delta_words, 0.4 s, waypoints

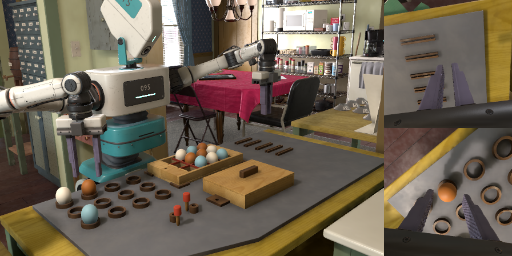R -316 406 1042, 1 100 0, 100 -1 -6, 56. L 291 357 1538, 0 100 0, 74 0 67, 16. Base. Camera 494, -1 26 96, 100 3 0

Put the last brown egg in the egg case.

R down 28 near 2 tipaway 0 L right 0 B500500500
